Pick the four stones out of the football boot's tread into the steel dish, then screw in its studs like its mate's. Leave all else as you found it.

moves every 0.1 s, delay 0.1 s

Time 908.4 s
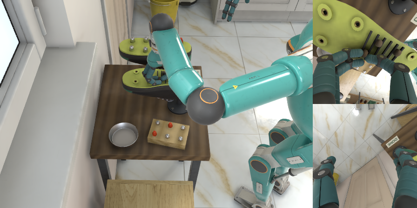C551 R576678519500600499435500424126t500425646i512574647m488574647e630633567 L502702445500600500593500537002t500510630i512488631m488492631e529652376

L500496500t500490493i500510495m500506495
L500493500t500489492i500511494m500507495
L500491500t500488492i500512494
L500492500t500489493i500513493m500504499
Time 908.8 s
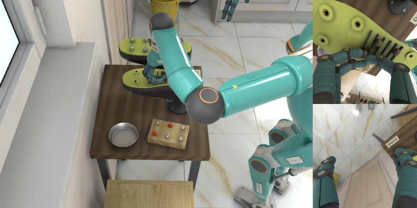C551 R576678519500600499435500424126t500425646i512574647m488574647e630633567 L502701445500600500593500537000t500509629i512488631m488498626e529652376

L499495500
Lt500489493i500514492
L500500500
hold
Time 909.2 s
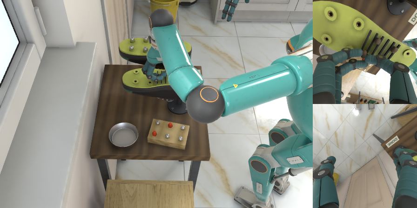C551 R576678519500600499435500424126t500425646i512574647m488574647e630633567 L502699445500600500593500537000t500508629i512488631m488499627e529651377

L500498499t500490493i500514493
L498489498500501500500t500492495i500512494m500501499
L494480494500502500500t500493496i500511495m500501500
L483483483500503500500t500494497i500510495m500500501
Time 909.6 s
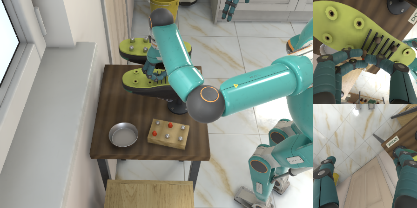C551 R576678519500600499435500424126t500425646i512574647m488574647e630633567 L502697445500600500593500536000t500508629i512488632m488499627e529650376

L472491472500504500500t500495497m500499501
L466497465500504500500i500509495
L465500463500504500500t500496497i500508496m500499500
L465502464500505500500
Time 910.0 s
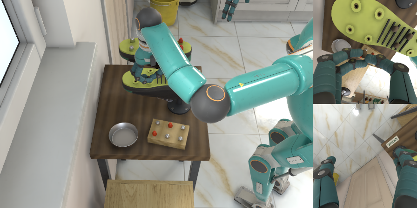C551 R576678519500600499435500424126t500425646i512574647m488574647e630633567 L491692434500600500595500532000t500508630i512488632m488498628e531646373

L466506465500505500500m500499500
L468515467499504500500
L472525471499504501500t500496498
L479536478500505501500
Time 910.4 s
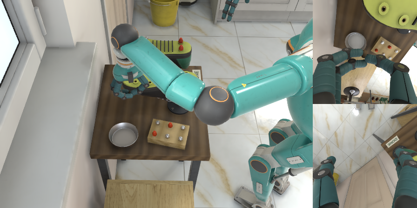C551 R576678519500600499435500424126t500425646i512574647m488574647e630633567 L477695419501600500597499525000t500509630i512489632m488497628e532646371

L486543485500504501500
L493547492500504501500
L498548498500504500500
L500543500500504500500
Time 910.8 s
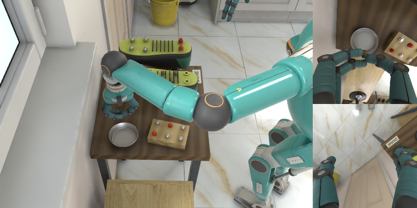C551 R576678519500600499435500424126t500425646i512574647m488574647e630633567 L470712412500600500598500519000t500509630i512489632m488497628e532652371

L500537500500504501500
L500529500500504501500
L500521500500503500500
L500511500
